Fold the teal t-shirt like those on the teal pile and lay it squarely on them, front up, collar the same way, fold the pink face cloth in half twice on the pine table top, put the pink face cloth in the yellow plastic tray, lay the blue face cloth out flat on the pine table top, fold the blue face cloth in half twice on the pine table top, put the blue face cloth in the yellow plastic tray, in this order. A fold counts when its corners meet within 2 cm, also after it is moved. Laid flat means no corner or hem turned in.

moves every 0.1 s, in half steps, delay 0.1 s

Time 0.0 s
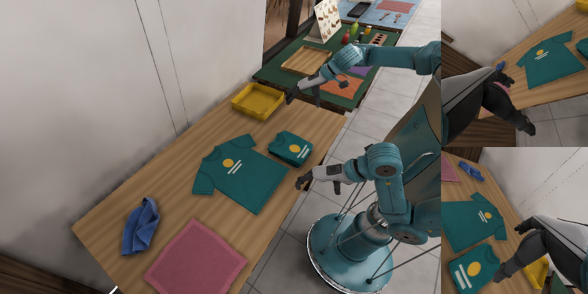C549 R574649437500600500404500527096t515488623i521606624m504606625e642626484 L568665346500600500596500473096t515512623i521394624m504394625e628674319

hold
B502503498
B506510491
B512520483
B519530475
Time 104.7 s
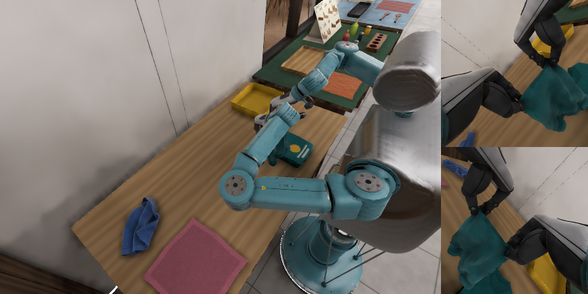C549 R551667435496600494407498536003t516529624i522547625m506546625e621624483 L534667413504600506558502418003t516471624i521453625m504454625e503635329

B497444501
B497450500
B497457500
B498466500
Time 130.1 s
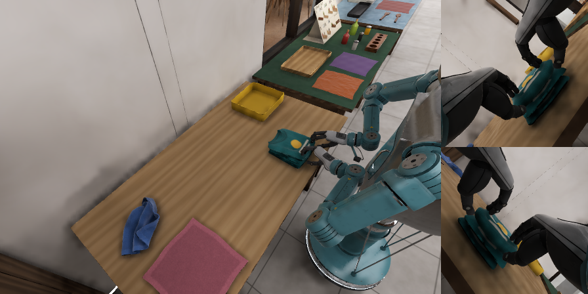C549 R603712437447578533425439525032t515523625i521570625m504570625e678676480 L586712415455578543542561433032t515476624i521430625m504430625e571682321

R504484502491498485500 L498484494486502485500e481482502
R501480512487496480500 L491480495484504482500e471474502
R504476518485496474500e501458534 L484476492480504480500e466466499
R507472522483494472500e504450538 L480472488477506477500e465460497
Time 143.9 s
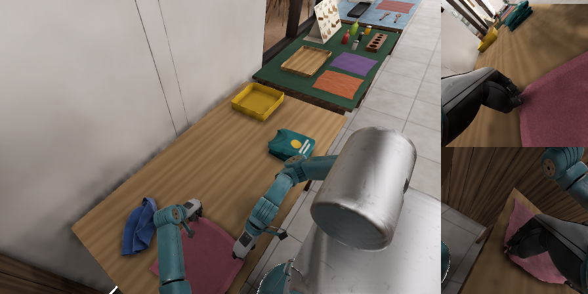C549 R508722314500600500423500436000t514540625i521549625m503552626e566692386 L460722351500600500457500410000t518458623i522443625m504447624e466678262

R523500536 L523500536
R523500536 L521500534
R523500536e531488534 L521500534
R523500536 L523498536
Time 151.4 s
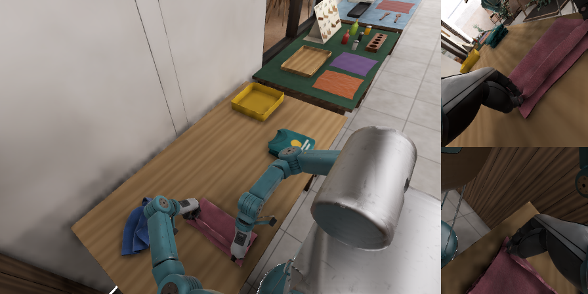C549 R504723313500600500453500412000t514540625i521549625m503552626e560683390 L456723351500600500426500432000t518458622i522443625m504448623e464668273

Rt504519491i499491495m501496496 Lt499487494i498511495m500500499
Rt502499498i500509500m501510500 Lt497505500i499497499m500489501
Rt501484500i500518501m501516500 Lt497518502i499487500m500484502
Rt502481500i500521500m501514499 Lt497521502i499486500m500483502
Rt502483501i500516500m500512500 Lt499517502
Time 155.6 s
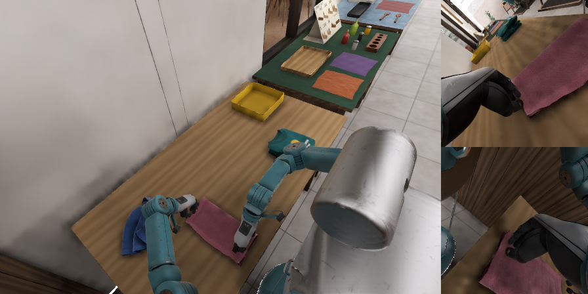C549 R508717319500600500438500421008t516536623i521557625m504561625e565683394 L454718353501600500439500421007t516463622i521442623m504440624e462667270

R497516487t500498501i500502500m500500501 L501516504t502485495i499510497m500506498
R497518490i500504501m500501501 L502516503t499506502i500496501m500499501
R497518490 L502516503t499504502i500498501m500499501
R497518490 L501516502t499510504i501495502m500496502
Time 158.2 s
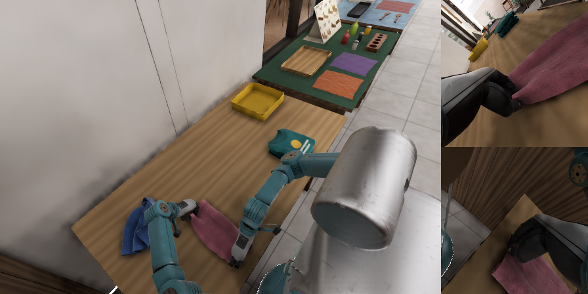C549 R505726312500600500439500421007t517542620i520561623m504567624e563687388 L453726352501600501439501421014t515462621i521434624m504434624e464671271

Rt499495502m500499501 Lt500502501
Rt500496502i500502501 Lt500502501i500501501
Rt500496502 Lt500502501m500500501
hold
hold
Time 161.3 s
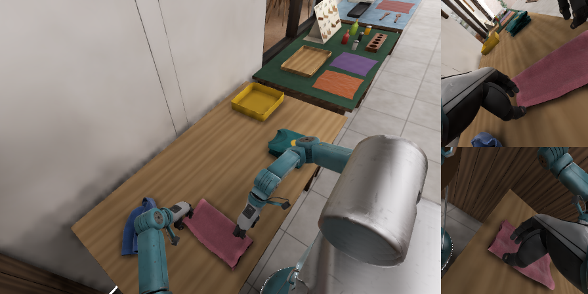C549 R512709328500600500427500432035t515522624i521572625m504572625e577678396 L452709338500600500454500411035t515478624i521428626m504428625e461664251

R499502506500502500500
hold
hold
hold
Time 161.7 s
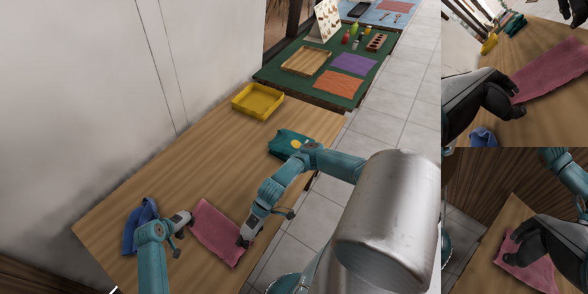C549 R513709322500600500426500432035t515522624i521572625m504572625e578678390 L453709332500600500454500411035t515478624i521428626m504428625e463664245

hold
hold
R478500527500514500500t500501500m500499500 L494500509500488500500t500499501i500501500m500502500
R456500554499528498500t500502500 L491500517499478498500t500497500i500503499m500501500
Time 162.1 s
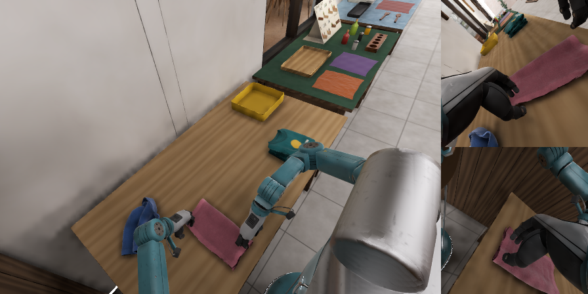C549 R513709322500600500426500432035t515522624i521572625m504572625e578678391 L453709332500600500454500411035t515478624i521428626m504428625e463664245

R447500566497534500500t500507499i500497500m500498500 L490502520500474497500t500499500i500501500m500501500
R449500564497532500500t499500500i500501500m500501500 L489504518500474497500
R451500560500532500500t500504500i500498500m500499500 L491504517500474497500
R450500556500532500500t500497501i500500501 L491502517499474498500
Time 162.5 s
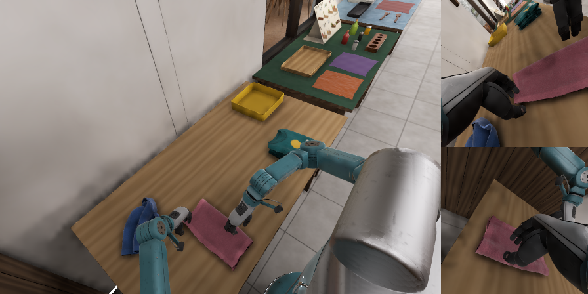C549 R503709335501600498413500450030t515526624i521571625m504571625e579677392 L451710336502600500471501404033t515477624i521429625m504429625e463664246

R452500552497530500500m500499500 L491504517500476500500
R455500550497528500500 L492504519502476499500
R455500547500528500500t500499500 L494504515500476497500
R457500543500528500500 L494504515500478497500
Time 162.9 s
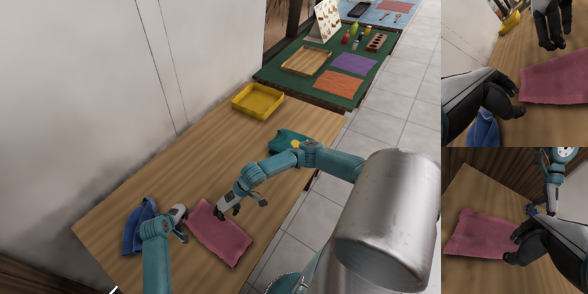C549 R493709346501600496404500471032t515523625i521571626m504570625e576676391 L449710340503600500489501401033t515477624i521429626m504429625e463664248

R459500539497526500500 L495506514499478498500
R461500535497526500500 L497506512499478498500
R461500532499524498500 L497504512499478498500
R463502528499524498500 L496506511500480497500
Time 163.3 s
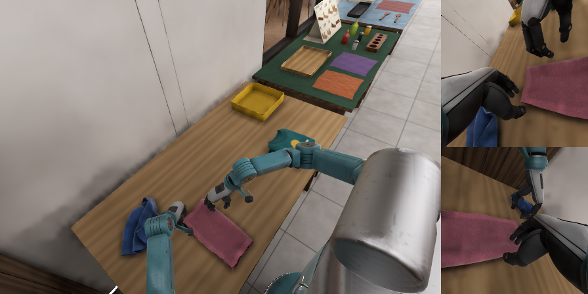C549 R484709355501600495400500491032t515523624i521571626m504570625e572675389 L448711343505600500506500400033t515477624i521429626m504429625e464664249

R463506528498524501500 L497508512500480497500
R465510527498522501500 L498510511499480498500
R467512525499522498500 L498510511499480498500e500498507
R467514523499520498500 L497510510500480497500
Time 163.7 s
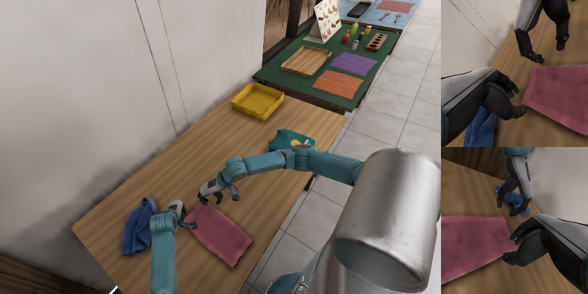C549 R476710361501600493400501508032t515523624i521571626m504570625e568675386 L448713345507600501521499402033t515477624i521429626m504429625e464665251

R467516520497520500500e479494486 L497512510500482497500
R469518519497520500500 L502514509500482497500
R469520516497520500500 L502514509500482497500
R473522513499518498500 L500514507499482498500
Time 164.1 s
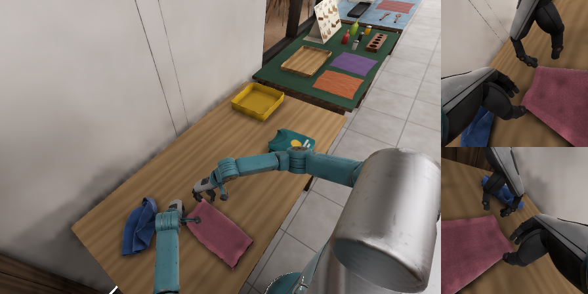C549 R469714365501600491403503523032t515523624i521571626m504570625e562674383 L447715347509600502535499406033t515477624i521429626m504429625e465666253

R473522511499516498500 L500514507499484498500
R476522508497516500500 L502514506500486497500
R485514504 L501510504500490497500
hold
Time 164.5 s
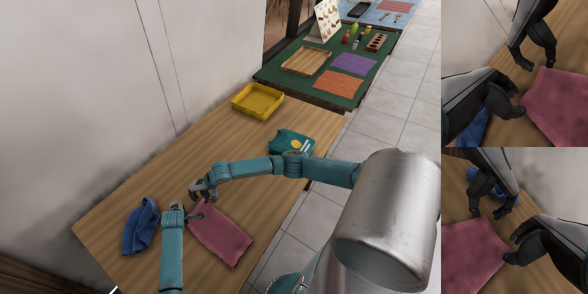C549 R463718368501599489407505535032t515523624i521571626m504570625e557674378 L448718349511599503546497411033t515477624i521429626m504429625e466667254

hold
hold
R500508500 L500506500
R500514500 L501514502
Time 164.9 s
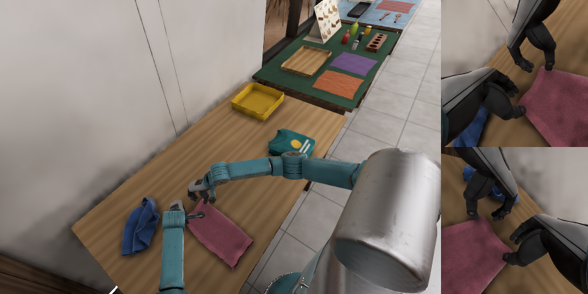C549 R463719368500599489407504536032t515523624i521571626m504570625e557674377 L448719349511599503548497412033t515477624i521429626m504429625e466668255

R500518500 L502520503
R498518501 L502518503
R501518502 L502516503
R501518502 L502518503
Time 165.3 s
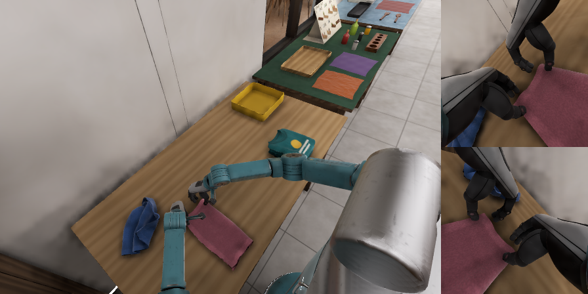C549 R462722368500599489407504536032t515523624i521571626m504570625e557676376 L448722350511599503548497412033t515477624i521429626m504429625e467669255

R501518502 L502518503
R500516500 L500516503
R500510500 L500510503
hold
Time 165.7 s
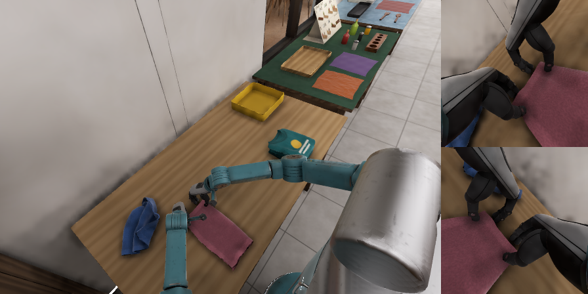C549 R463726368500599489407504536032t515523624i521571626m504570625e558677376 L448726350511599503548497412034t515477624i521429626m504429625e468671257

hold
Lt501499500
Lt501498500
hold
Rt500502500i500497499m500499500 Li500503500m500501500
Rt500505500i500493499m500496500 Lt500495500i500506500m500505500
Ri500494500 Li500506500
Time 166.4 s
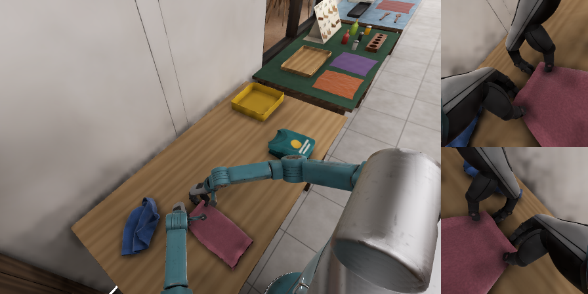C549 R463726368500599489407505536031t515524624i521569625m504570625e557677375 L448726350511599503548497412033t515478624i521431626m504430625e468671257

Rt500505500m500496500 Li500506500m500505500
Rt500505500i500496500m500496500 Lt500495500i500506500m500505500
Rt500505500i500494500m500496500 Lt500495500i500506500m500505500
Rt500506500m500496500 Lt500495500i500506500m500505500
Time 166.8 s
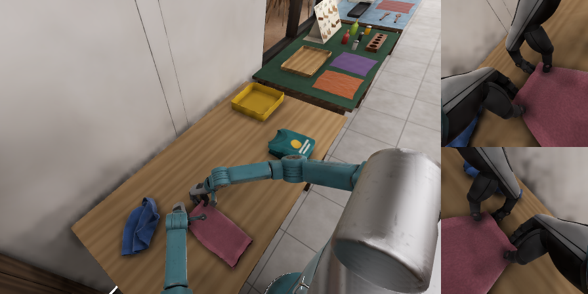C549 R463726368500599489407505536021t515528625i521563625m504564625e558677375 L448726350511599503548497412023t515475625i521438626m504436625e468671257

Rt500507499i500495500m500496500 Lt500494500i500506500m500505500
Rt500507499i500494499m500496500 Lt500494500i500507500m500505500
Rt500507499i500494499m500495500 Lt500493500i500507500m500505500
Ri500495500m500495500 Lt500492499i500507499m500505500
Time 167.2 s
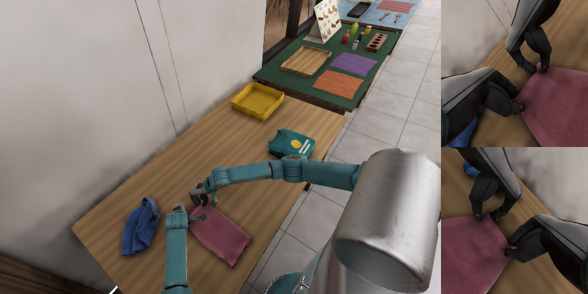C549 R463726368500599489407505536010t515533625i521556625m504560625e557677375 L449726350511599503548497412013t515471625i521445626m504442625e468671257

Rt500505500i500496500m500495500 Lt500498499i500507498m500505500
Rt500506500i500495500m500494500 Lm500506499
Rt500507499i500494499m500494499 Lm500506499
Rt500502499i500493498m500494499 Lm500506500
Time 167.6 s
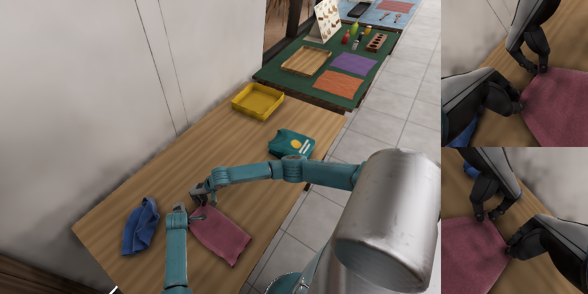C549 R463726368500599489407504536004t515535626i521553626m504555626e557677375 L448726351511599503548497412005t516470625i522452625m504448625e468671257

Rm500493499 Lt500496499i499500500m500501500
Ri500497499 Lt501485496i498507497m501503498
Rt500514496i499494497m501498498 Lt502474491i498514493m501506495
Rt502525492i498487495m501495496 Lt503470488i498518491m501508495
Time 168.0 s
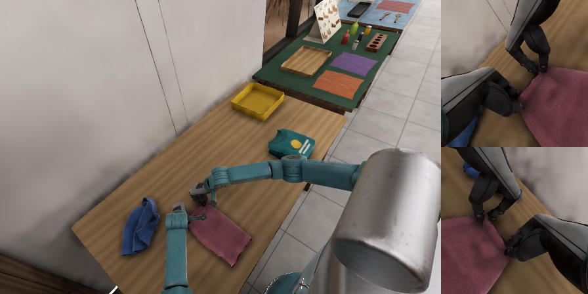C549 R462726368500599489407504536002t515533625i521550626m504550626e557677375 L448726351511599503548497412002t516468624i520452625m504452625e468671257

Rt503533486i498481491m501492494
Rt504532486
Ri499480490 Lt502471488
Lm499508496
Lt502470488i498519491
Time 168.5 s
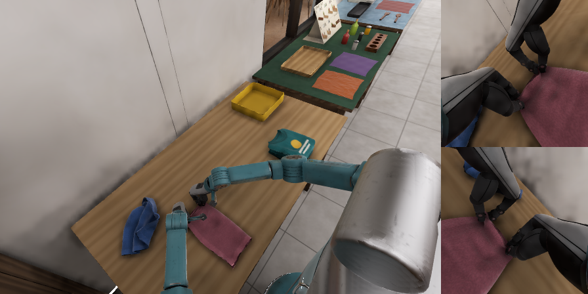C549 R463726368500599489407504536000t515536625i520550625m504550625e557677375 L448726350511599503548497412000t516467624i521452625m506452624e468671257

hold
Lt502469488i497519490
R502496499 L504498495t503469487i498519490m502506497
R506486495501502502500 L507488492501500502500
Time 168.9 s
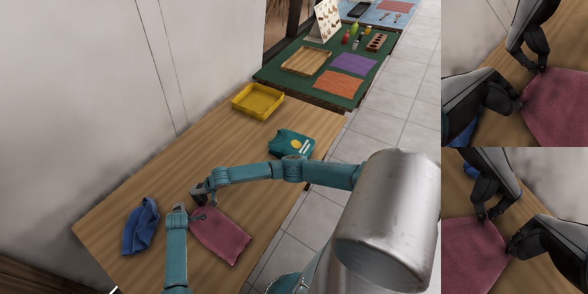C549 R463726368500599489407504536000t515536625i520550625m504550625e558677375 L448726351511599503548497412000t516467624i521453625m503454623e468671257

R510478493 L508480491t502469487m502507497
R511474492502500503500 L510474490501500502500
R511474492 L511472492501500502500
R510474493501500502500 L511474492501500502500
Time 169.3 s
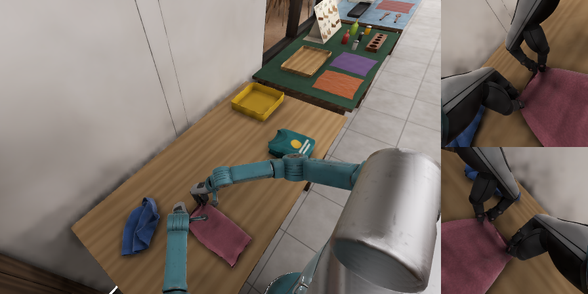C549 R464722366499599490407503537000t515537625i520550625m504550625e559677377 L450722349510599504547498412000t516466624i521452625m504455624e467670254

R508474491 L510476493501500502500
R508476491501500502500 L508476491501500502500e492486486
R508484494 L507484492
hold
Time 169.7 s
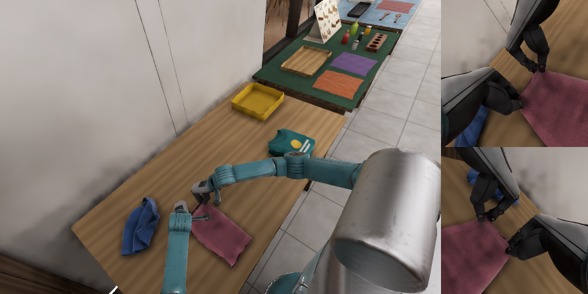C549 R466716365498600491407501537000t515537625i520550625m504550625e561677379 L452716347508600505548500412000t516466625i521451625m504455624e465668251

R500500500 L500500500500500500500
hold
hold
hold
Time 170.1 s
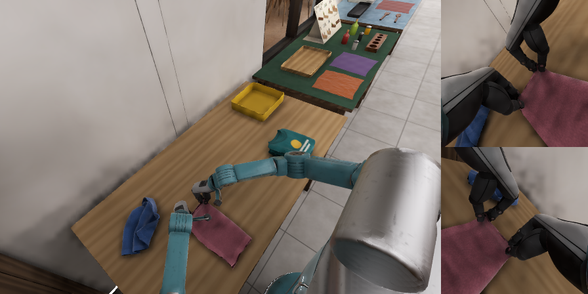C549 R467716364497600491407501537000t515537625i520550625m504550625e561676379 L453716347508600505548500412000t516466625i521451625m504455624e465667250

R508486491501500502500 L510488493501500502500
R519474483 L519474483502498503500
R524470479502498503500e512494516 L524468479
R524472479 L524472479501498502500
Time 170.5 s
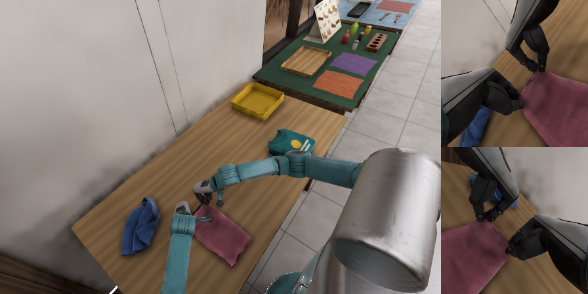C549 R469712362496600492407500537000t515537625i520550625m504550625e562676380 L455712344507600506548502412000t516466625i521451625m504454624e465667248

R523476480501498502500 L524476479
R523480480 L524480479501500502500
R524484479 L526484478
R524488479500500500500 L526488478
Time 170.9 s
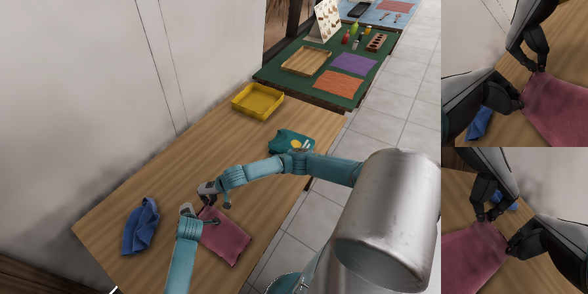C549 R474707358495600493407498535000t515537625i520550625m504550625e564676383 L460707340505600507549504413000t516466625i521451625m504454624e464666243

R524492479 L524492479
R526496478 L524494479
R526496478 L525496476
R525496476 L527496477
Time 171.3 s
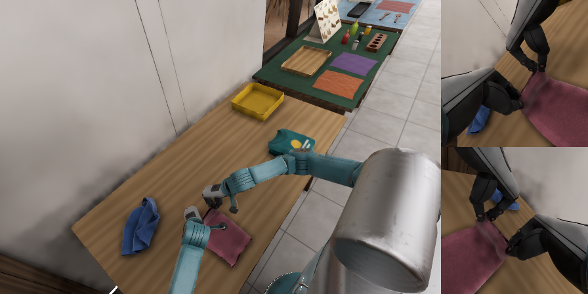C549 R480705353495600493406498535000t515537625i520550625m504550625e566677384 L466705335505600507549503413000t516466625i521451625m504454624e463666239

R525498476 L527498477
R526500478 L527498477e498496484
R526498478 L526498478
R527498477 L526498478
